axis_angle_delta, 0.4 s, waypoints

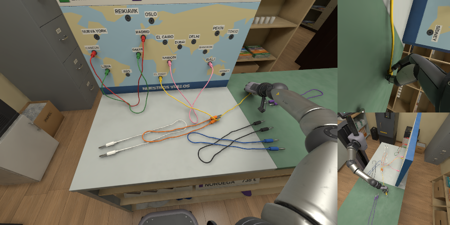R 646 -519 11, 43 -57 -70, 80 60 0, 3, tips 13 28 104, 13 50 105, 6 36 60, -8 34 54. Base. Head -6 49. Camera 128 -10 488, 66 -6 -75, -10 -99 0

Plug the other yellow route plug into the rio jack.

position: 0.0 -0.1 -0.2; rotation: -0.20 0.09 -0.98 0.9; gripper: 0.0; thumb: 0.2 1.4 -0.4; index: 0.3 -1.5 -0.6; middle: 0.0 0.0 -0.5; ring: 0.0 0.0 -0.3
base: 0.0 0.1 0.0
